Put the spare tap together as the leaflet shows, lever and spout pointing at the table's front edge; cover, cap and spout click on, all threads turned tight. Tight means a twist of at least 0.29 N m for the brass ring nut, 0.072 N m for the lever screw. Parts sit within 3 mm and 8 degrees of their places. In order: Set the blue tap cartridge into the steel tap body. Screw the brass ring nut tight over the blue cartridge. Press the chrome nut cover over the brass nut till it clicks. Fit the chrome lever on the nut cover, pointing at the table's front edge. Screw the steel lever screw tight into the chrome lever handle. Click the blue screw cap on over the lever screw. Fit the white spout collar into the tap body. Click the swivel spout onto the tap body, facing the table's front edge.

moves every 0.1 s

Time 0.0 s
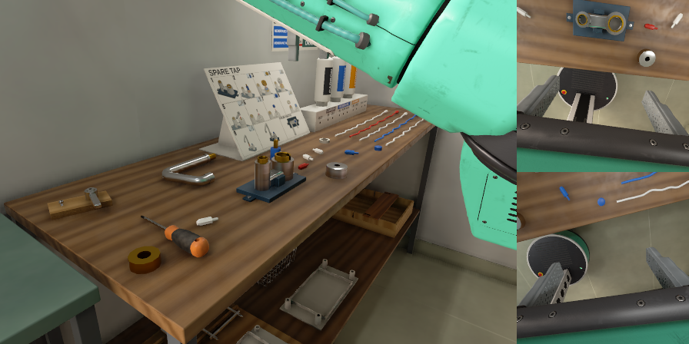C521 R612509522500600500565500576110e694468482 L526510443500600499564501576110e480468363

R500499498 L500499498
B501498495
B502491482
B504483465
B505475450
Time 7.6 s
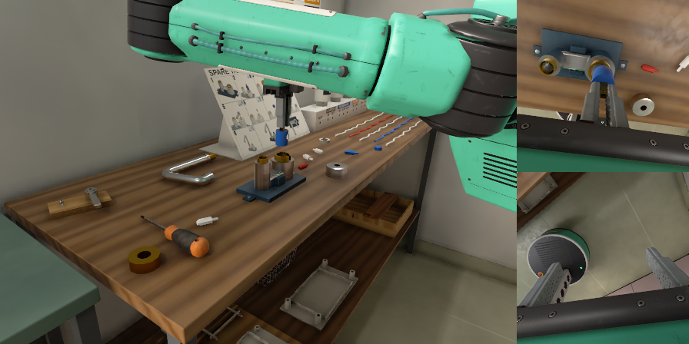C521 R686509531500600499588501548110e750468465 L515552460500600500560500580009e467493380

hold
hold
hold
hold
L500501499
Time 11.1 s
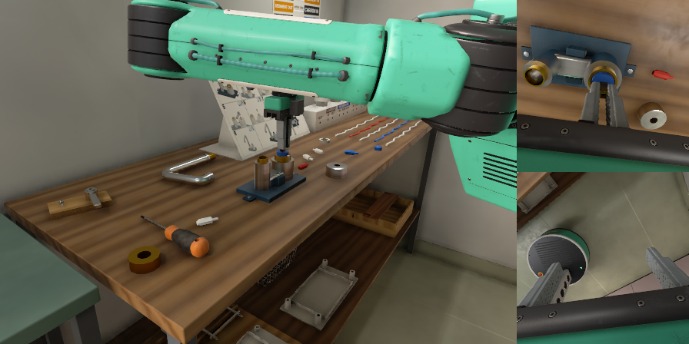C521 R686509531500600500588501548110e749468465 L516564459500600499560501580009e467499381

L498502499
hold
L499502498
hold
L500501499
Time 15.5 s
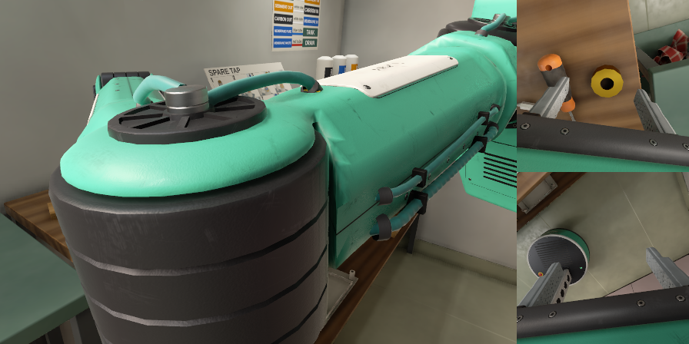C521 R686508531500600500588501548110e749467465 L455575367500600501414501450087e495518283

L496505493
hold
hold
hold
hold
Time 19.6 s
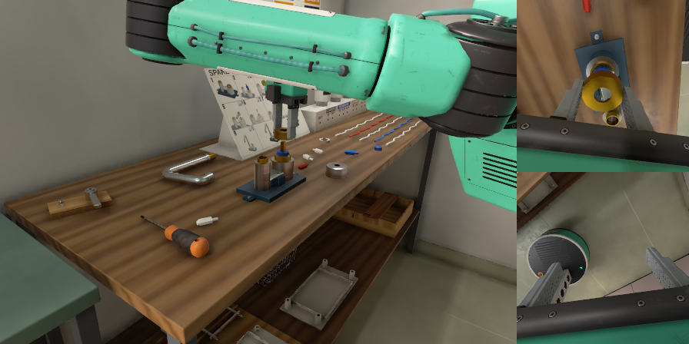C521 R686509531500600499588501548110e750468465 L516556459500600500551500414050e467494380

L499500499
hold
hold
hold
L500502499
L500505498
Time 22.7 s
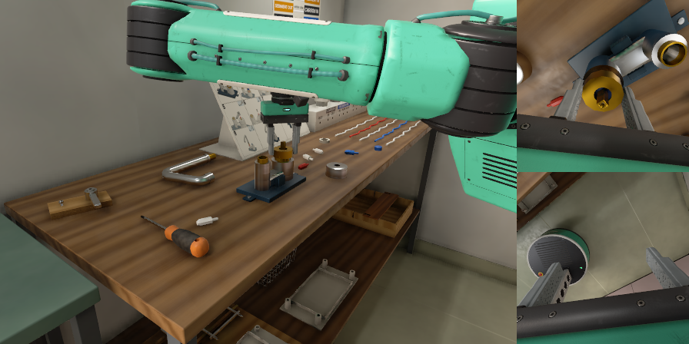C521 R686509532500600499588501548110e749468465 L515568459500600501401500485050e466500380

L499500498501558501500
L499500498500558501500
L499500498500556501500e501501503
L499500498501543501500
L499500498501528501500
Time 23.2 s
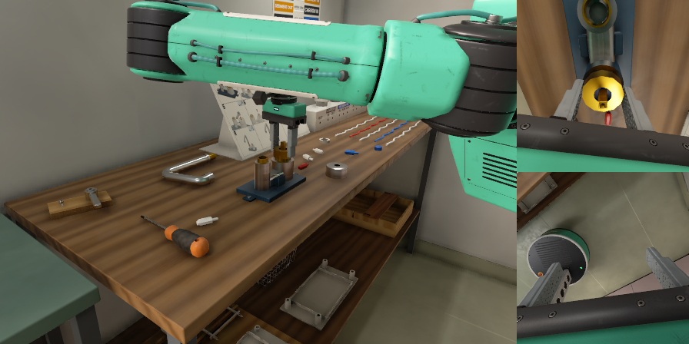C521 R686509531500600499588501548110e750468465 L515568459502600500436501577050e466500380

L499500498501521501500
L499500498501520501500
L499500498501519501500
L499500498501519501500
L499500498501519501500
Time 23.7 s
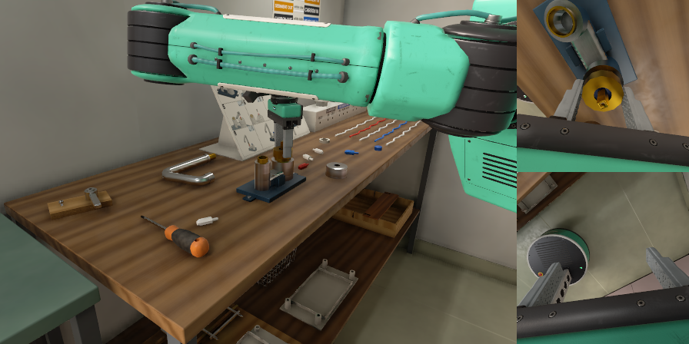C521 R686509532500600499588501548110e750468465 L515568459501600499474501597050e466501380

L499500498501519501500e501498502
L499500498501519500500
L499500498501519500500
L499500498501520500500
L499500498501522500500
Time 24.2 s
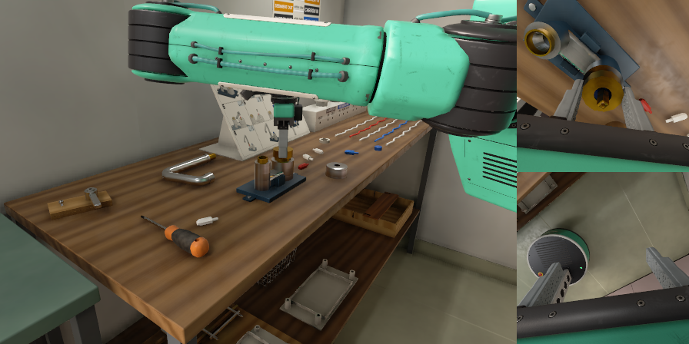C521 R686509532500600499588501548110e750468465 L515568459501600499510501600050e467501381

L499500498501535500500
L499500499501549500500e500501501
L499500499502557500500
L499500499502558500500e500500500
L499500499501558500500
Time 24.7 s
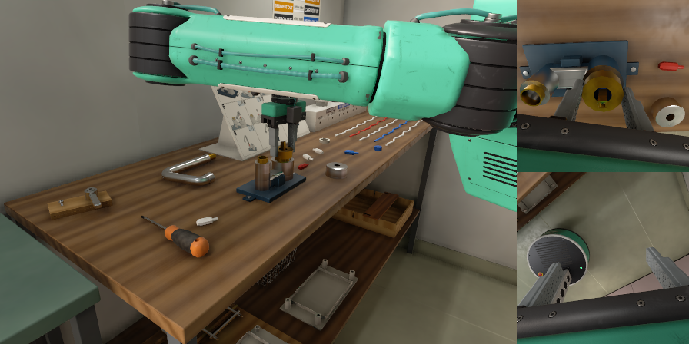C521 R686509531500600499588501548110e750468465 L515568459500600498582501557050e467501381

L499500499501559500500
L499500499501559500500e500501500
L499500499501554500500
L499500499501534500500
L499500499501513500500
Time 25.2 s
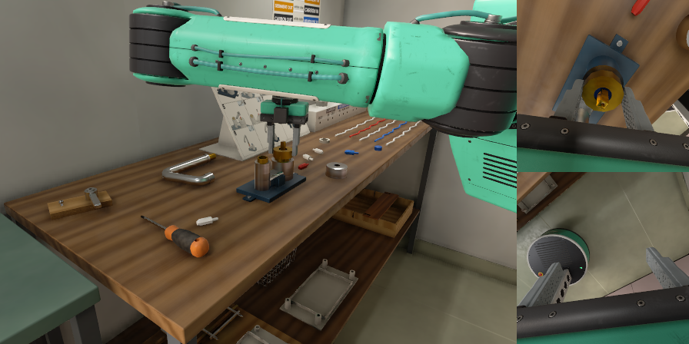C521 R686509531500600499588501548110e749468465 L515568459499600499595500468050e467502381

hold
hold
L499499499500500500500
hold
hold
hold
L499499499500499500512
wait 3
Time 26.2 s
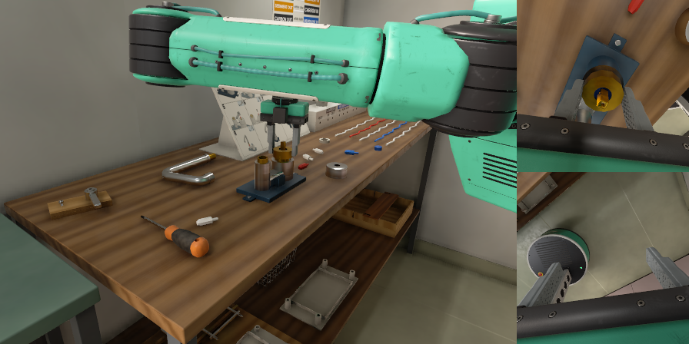C521 R686509531500600499588501548110e749468465 L515568459499600499594500465050e467502381

hold
hold
L500499499500498500500
L500500499501480500500
L500500498501457500500
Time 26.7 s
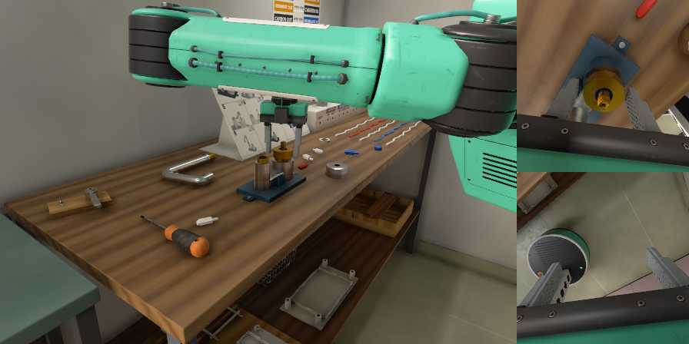C521 R686509531500600499588501548110e749468465 L515568459499600499599500485062e467502381

L500500498500443499500e500500500
L500499499500440499500
L500499499500440500500
L500499498500440500500e500498500
L500499498500440499500
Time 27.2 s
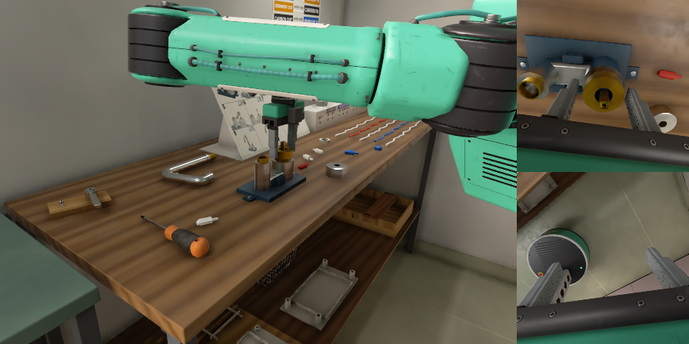C521 R686509531500600499588501548110e749468465 L515568459500600499558501581062e466502381

L500499499500440499500
L500500499500440499500e500499500
L500499499500440500500
L500499498500440500500
L500499498500440500500e500499500
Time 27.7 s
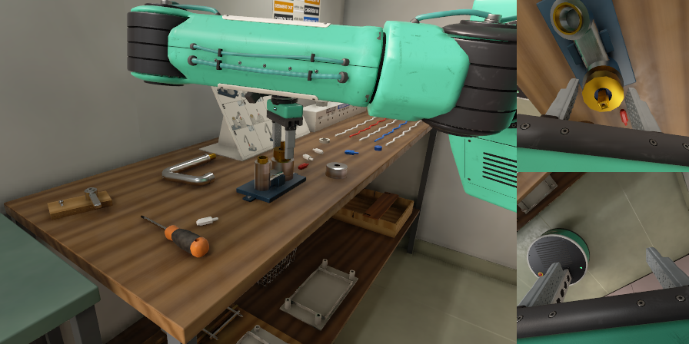C521 R686509531500600499588501548110e750468465 L515568459500600500453500588062e466501380

L499499499500440500500
L500499499500440500500
L500499499500440499500e500498500
L500499499500440499500
L500499499500440500500
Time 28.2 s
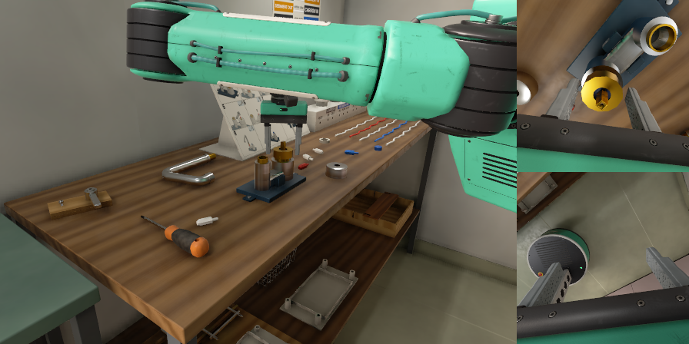C521 R686509531500600499588501548110e749468465 L515568459501600500400501509062e466500380

L500499499500440500500e501497502
L500499499500440500500
L500499499500440500500
L500500499500439499500
L500499499500440499500e501498502
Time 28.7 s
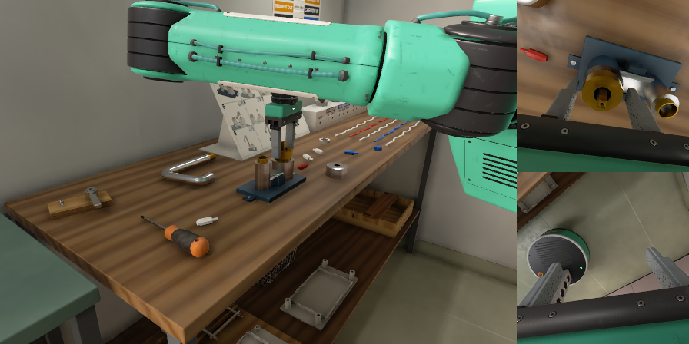C521 R686509531500600499588501548110e749468465 L515568459500600500448500415062e467500380

L499499499500440499500
L500499499500440500500
L500499498499440500500e501499503
L500499499500441499500
L500499499500460499500
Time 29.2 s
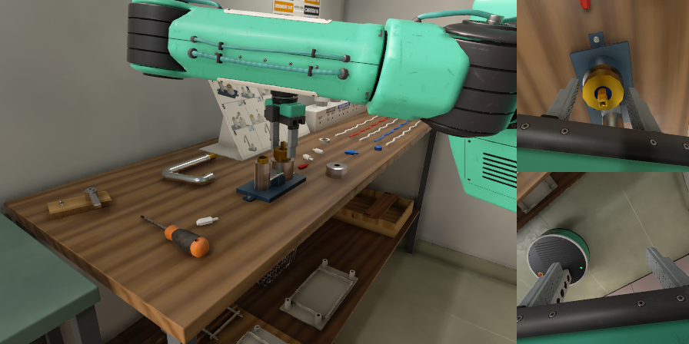C521 R686509531500600499588501548110e749468465 L515568459500600500559500419062e467499381

L500500498500483500460
L500499499500497500460
L500499499500500500460
L500499499500500500490
L500499499500502500490
L500499499500520500490e501497502
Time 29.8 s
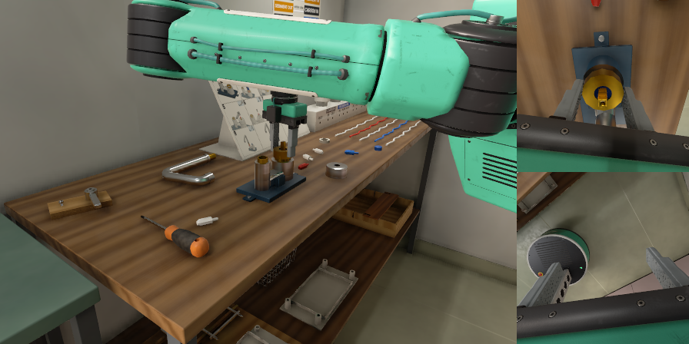C521 R686509531500600499588501548110e749468465 L515568459500600500564500423051e467499381

L500499499500543500500
L500499499500557500500
L500499499500560500500
L500499498500560501500e500500501
L500499498501560501500
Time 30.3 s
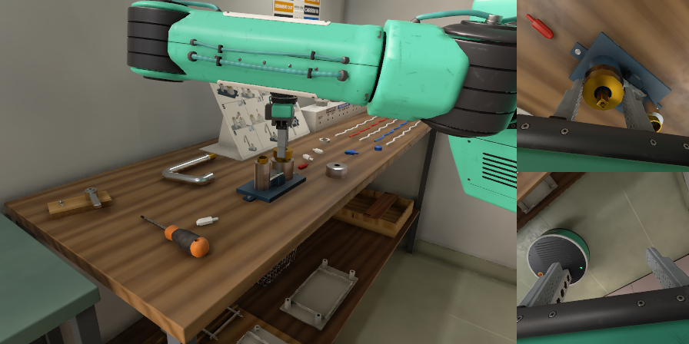C521 R686509531500600499588501548110e750468465 L515568459500600500474500404051e467500381

L500499498501560501500
L500499498500561500500e500502501
L500499498500560500500
L500499498500560500500e501500502
L500499498500560501500
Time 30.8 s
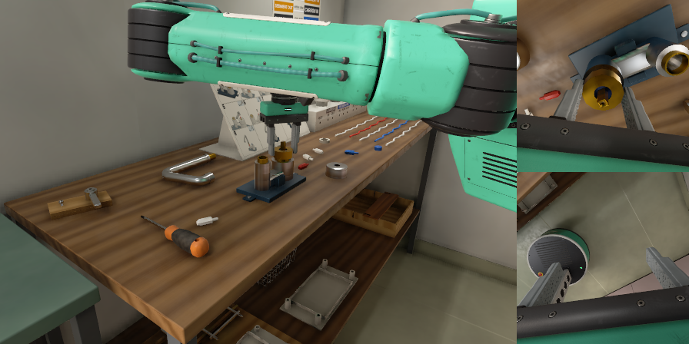C521 R686509531500600499588501548110e750468465 L515568459500600500402500481051e467500381

L499499498501560501500
L499499498501561501500e500500500
L499499498500561501500
L499499498500560501500
L499499498501560501500e501501502
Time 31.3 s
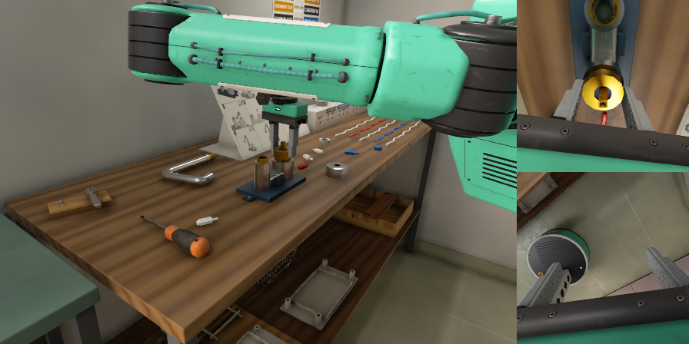C521 R686509531500600499588501548110e750468465 L516568459501600499439501579051e467501381

L499499498501560501500
L498499498501560501500
L498499498502560501500e501500501
L498499498502560501500
L498499499502561501500
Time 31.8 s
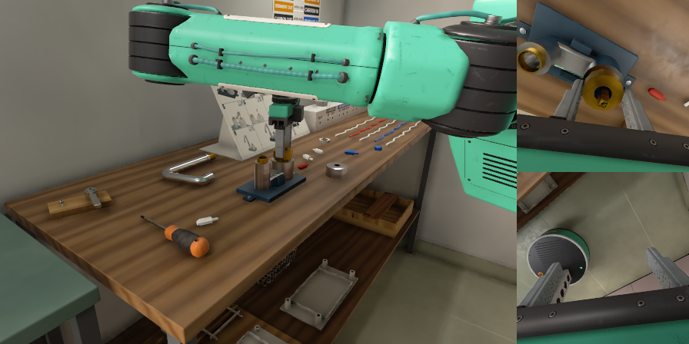C521 R686509532500600499588501548110e749468465 L516568459500600499533501594051e467501381

L499499499501560500500
L499499499501560500500e500500500
L499499499501560500500
L499499499501560500500
L499499499501559500500e500501500
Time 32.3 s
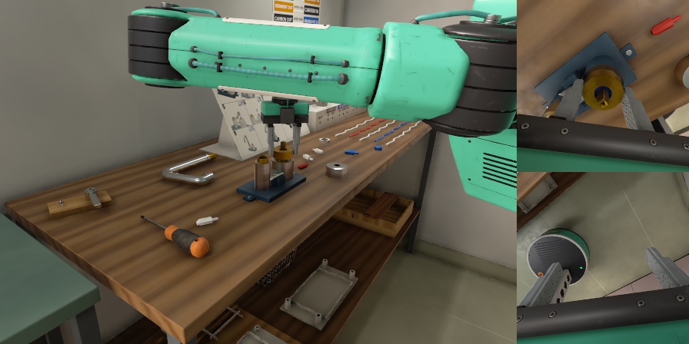C521 R686509531500600499588501548110e749468465 L515568459500600500600500501051e466503381

L499499499501540500500
L499499499500517500500
hold
hold
L499499499500500500512
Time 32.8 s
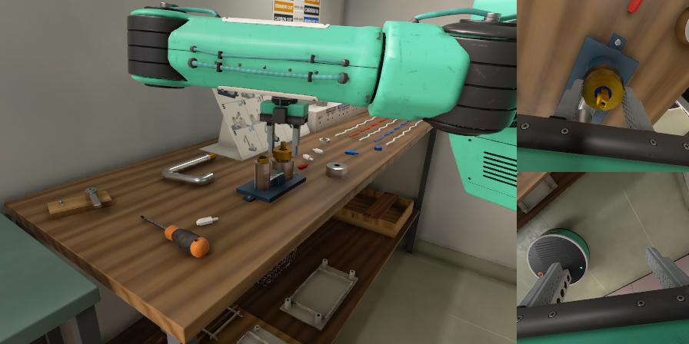C521 R686509531500600499588501548110e750468465 L515568459500600500594500465051e466502380

hold
hold
hold
L501499499500498500500
L501499499500480500500
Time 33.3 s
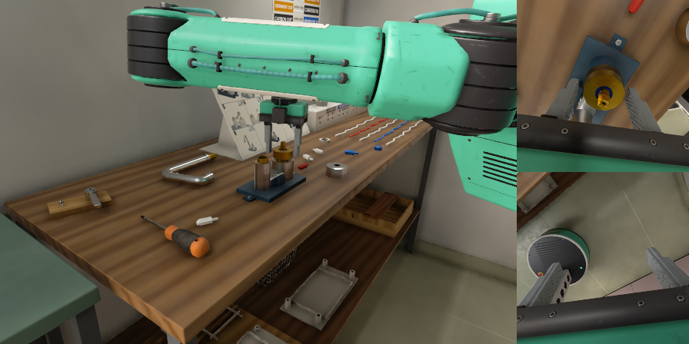C521 R686509531500600499588501548110e750468465 L515568459500600500594500466063e466502380

L500499499500456500500
L500500498500443499500e501498501
L500500498500440499500
L500499499500440500500
L500499499500440500500
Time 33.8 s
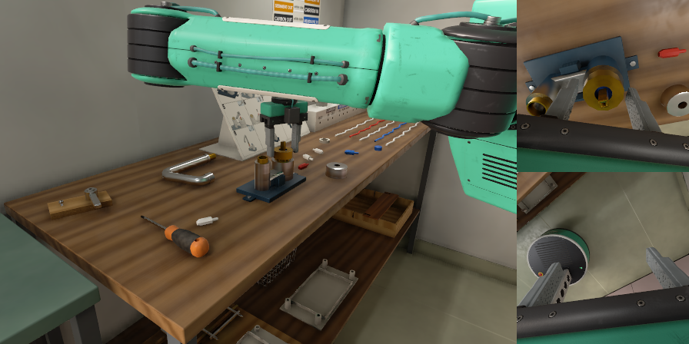C521 R686509531500600499588501548110e749468465 L515568459500600500582500558063e466502381

L500500499500440499500e501498502
L499499499500440499500
L499499499500440500500
L500500498500440500500
L500499498500440499500e500499500
